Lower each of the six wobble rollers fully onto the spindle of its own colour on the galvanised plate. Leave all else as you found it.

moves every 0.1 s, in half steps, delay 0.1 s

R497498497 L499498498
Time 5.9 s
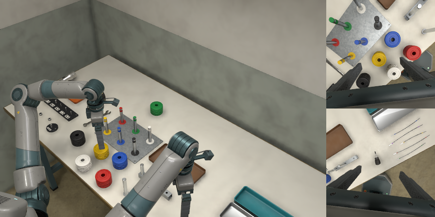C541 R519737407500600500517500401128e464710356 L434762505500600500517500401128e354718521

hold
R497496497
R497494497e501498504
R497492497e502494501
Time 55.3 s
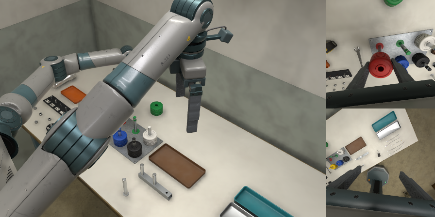C541 R519636407500600500517500401128e464609355 L447762562479595478574500433070e383695542

L502504499511500488500
L502504499516500485500
L500504500516500485500
L499504498511500488500
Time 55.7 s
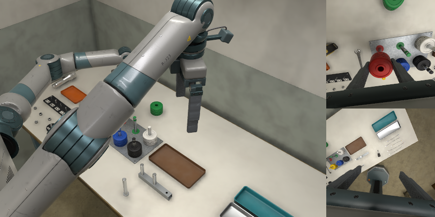C541 R519637407500600500517500401128e464609355 L448763562486598486574500433070e377692543

L499506498
L499510498
L499514498
hold
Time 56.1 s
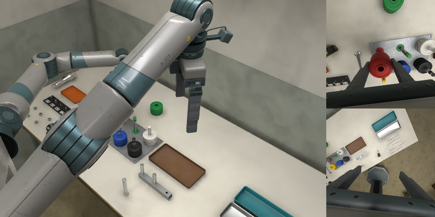C541 R519637407500600500517500401128e464609355 L448765562489599488574500433070e375692543

hold
hold
hold
hold
L499518498
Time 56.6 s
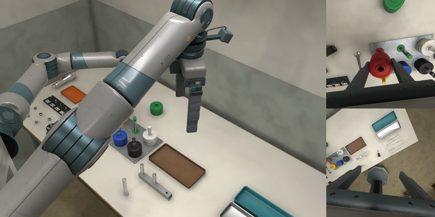C541 R519637407500600500517500401128e464609355 L448766562489599488574500433070e375692543

L499542498
L497570497
L497584497
L497584497502500499500
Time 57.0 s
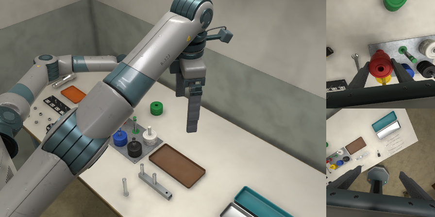C541 R519637407500600500517500401128e464609355 L448777562489599487574500433070e376696542

L499572498
L498552499
L499536498
L499520496
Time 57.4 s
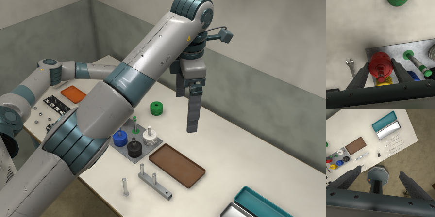C541 R519637407500600500517500401128e464609355 L448788562489599488574500433070e378700542

L497512497500500500515
hold
L498500499
hold
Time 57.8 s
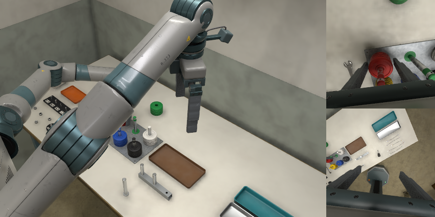C541 R519637407500600500517500401128e464609355 L448790562489599488574500433085e378701541

L499496498
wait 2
L499470496
L501442498502500499508
L512416507505500494500
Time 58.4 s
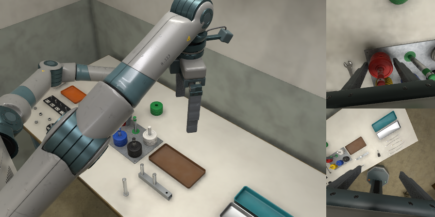C541 R519637407500600500517500401128e464609355 L448788562489599488574500433085e377699542

L530412516510500491500
L561434530513500488500
L588464543517500487500e562518492
L606488550516500485500e583530486
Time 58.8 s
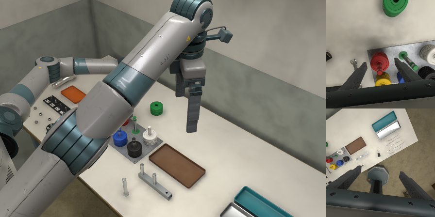C541 R519636407500600500517500401128e464609355 L455775566494600494574500433093e381698542

L612496555518500484500e591530482
L612498557518500484500e597532476
L610498556518500484500e600526473
L607500552518500484500
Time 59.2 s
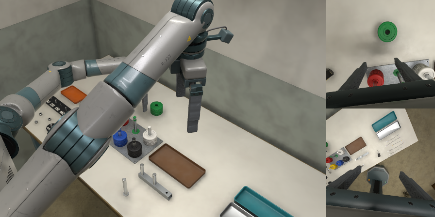C541 R519637407500600500517500401128e464610356 L475774576503600503574500433093e397702538

L597504549519500486500
L578510538516500489500
L556514528510500493500
L529512514
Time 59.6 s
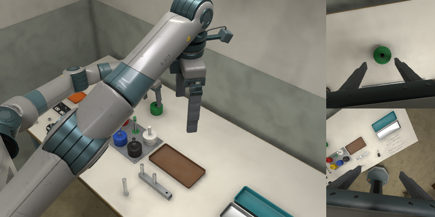C541 R519637407500600500517500401128e464610356 L491776584510599511574500433093e411705533

hold
hold
L498496499
hold
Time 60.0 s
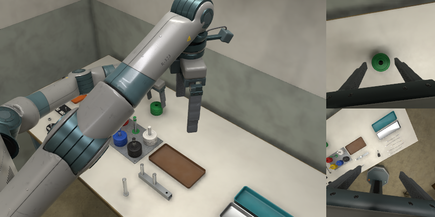C541 R519636407500600500517500401128e464610356 L494777585511599513574500433093e413705532

L499502498
L499528498
L499556498
L497570497
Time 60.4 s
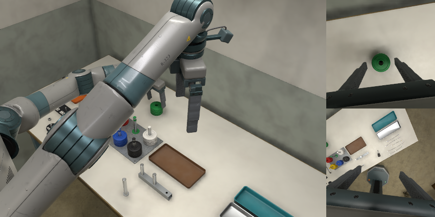C541 R519637407500600500517500401128e464610356 L494780586511598513574500433093e414707531

L497564497500500500495
L497540497
L499520496
hold
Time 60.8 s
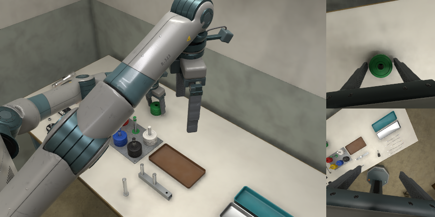C541 R519637407500600500517500401128e464610356 L494791586511599513574500433088e417711529

hold
L497496497
L497496497502500499460
L497496497502500499460
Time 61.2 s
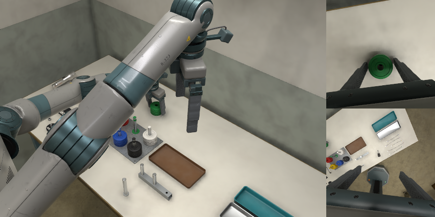C541 R519636407500600500517500401128e464610356 L494791586511599513574500433088e416711529

L497496497500500500460
L497496497500500500490
L497496497500500500490
L497496497500500500490
